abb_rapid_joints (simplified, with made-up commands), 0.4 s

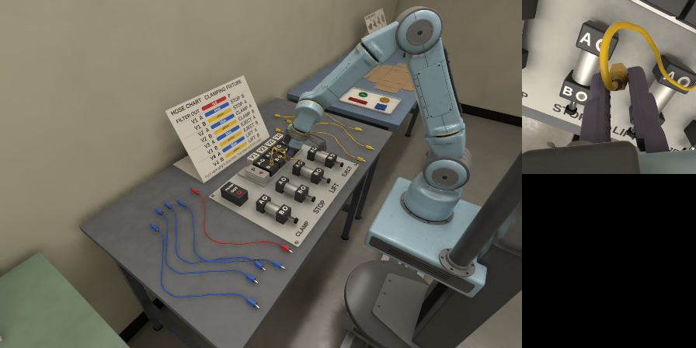R joints -5 24 18 118 -15 26 -14, 512 172 149, 25 17 -95, 58 -81 1, 14. Torso joints 510. Base. Camera 110 875 747, 46 -61 -64, -81 -59 -1
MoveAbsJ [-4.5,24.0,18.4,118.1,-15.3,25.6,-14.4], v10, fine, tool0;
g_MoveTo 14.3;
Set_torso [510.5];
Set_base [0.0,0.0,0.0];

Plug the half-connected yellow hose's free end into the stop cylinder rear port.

MoveAbsJ [-13.3,28.0,10.4,124.0,-12.2,6.6,-0.3], v150, fine, tool0;
g_MoveTo 0.0;
Set_base [0.0,0.1,0.0];
